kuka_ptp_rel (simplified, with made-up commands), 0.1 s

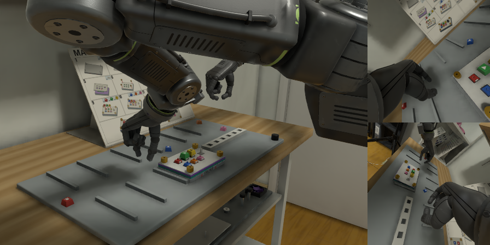R joints 124 52 -134 121 112 -30 -18, 441 -129 138, 0 0 -100, 36 93 0, 4, tips 15 27 90, 15 52 92, 6 36 62, -8 34 55, -18 33 50. L joints 110 53 -132 136 39 -64 100, 438 178 74, 0 0 -100, -100 0 0, 10, tips 13 -23 104, 13 -56 105, 5 -36 60, -8 -33 54, -18 -32 48. Torso joints 670. Base. Camera -41 673 361, 58 -76 -30, -79 -61 3

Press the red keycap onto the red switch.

R: PTP_REL {A1 -0.03, A2 -0.02, A3 0.02, A4 -0.05, A5 0.04, A6 -0.01, A7 -0.03}
R: GRIP(3.9)
L: PTP_REL {A1 -2.13, A2 5.11, A3 2.85, A4 -2.03, A5 1.50, A6 2.06, A7 -6.87}
L: GRIP(9.8)
